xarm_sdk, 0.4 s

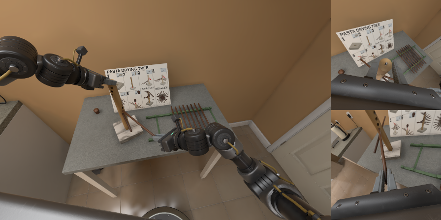R 433 93 212, 32 75 -58, 81 -53 -25, 9. L 577 318 393, 70 -31 -64, -41 -91 0, 35. Base. Head 8 48. Camera 128 11 746, 66 9 -74, 14 -99 0
right.set_servo_cartesian([432.9, 92.8, 211.5, -156.8, -50.8, 38.1])
right.set_gripper_position(66)
left.set_servo_cartesian([576.8, 317.9, 392.6, 180.0, -49.8, -24.0])
left.set_gripper_position(269)
base.move(0.0, 0.0, 0.0)
head.move(7.9, 48.1)

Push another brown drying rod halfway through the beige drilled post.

right.set_servo_cartesian([468.3, 147.3, 211.9, -156.9, -50.9, 38.0])
right.set_gripper_position(0)
left.set_servo_cartesian([576.5, 318.1, 393.2, 179.8, -50.0, -23.9])
left.set_gripper_position(1)
base.move(-0.2, 0.0, 0.0)
